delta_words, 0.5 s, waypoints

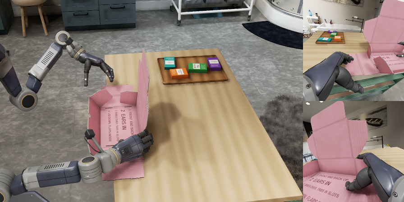R -47 892 947, 18 50 85, 90 -43 6, 63, tips 16 9 124, 20 86 125, 3 88 125, -12 90 122, -27 79 111. L -218 875 1278, 21 72 -67, -97 8 -22, 94, tips 15 8 124, 21 -101 126, 4 -101 125, -12 -102 122, -28 -101 104. Base. Camera 1783, 1 61 79, 100 -1 0

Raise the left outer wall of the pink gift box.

R left 1 down 13 away 3 tipnear 1 open 9t486491498i500500501m500500500r500500500l501500500 L left 47 down 34 away 34 tipnear 17 ccw 7 tipright 2 close 1t500500500i500500500m500500500r500500500l500501500 B500500500
